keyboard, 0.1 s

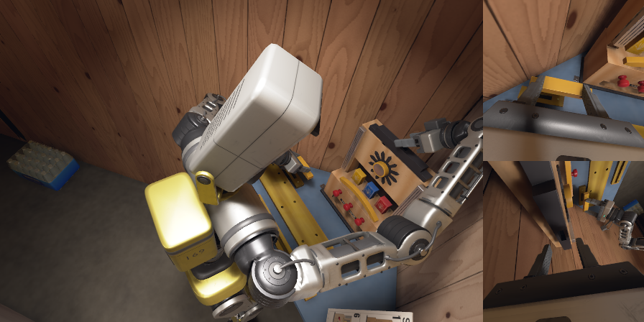R 465 587 527, -26 76 59, -91 0 -41, 48. L 237 891 679, 69 66 30, 42 -3 -91, 71. Base. Camera 1018, -1 79 61, 100 1 0

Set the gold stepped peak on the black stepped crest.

R> r3 L> d7 r19 s10 k1 l1 x10
